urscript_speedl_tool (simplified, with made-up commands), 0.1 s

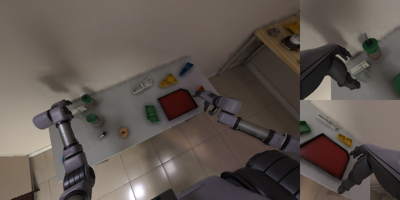R 334 748 274, 0 100 0, -43 0 90, 96, tips 15 -12 123, 26 105 124, 5 106 125, -16 106 122, -40 102 103. L -513 748 219, 0 100 1, 43 0 -90, 82, tips 15 2 124, 25 -95 125, 5 -95 125, -11 -40 66, -27 -37 59. Base. Camera 895, 0 93 36, 100 0 0

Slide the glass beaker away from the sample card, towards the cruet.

right: speedl(in_tool([0.000, 0.000, 0.000, 0.00, 0.00, 0.00]), a=5)
right: rq_move(0)
right: set_thumb([0.000, 0.000, 0.000])
right: set_index([0.000, 0.000, 0.000])
right: set_middle([0.000, 0.000, 0.000])
right: set_ring([0.000, 0.000, 0.000])
right: set_little([0.000, 0.000, 0.000])
left: speedl(in_tool([-0.002, 0.000, 0.075, 0.00, 0.00, 0.00]), a=5)
left: rq_move(39)
left: set_thumb([0.000, 0.000, 0.000])
left: set_index([0.000, 0.000, 0.000])
left: set_middle([0.000, 0.000, 0.000])
left: set_ring([0.000, 0.000, 0.000])
left: set_little([0.000, 0.000, 0.000])
set_base([0.000, 0.000, 0.00])
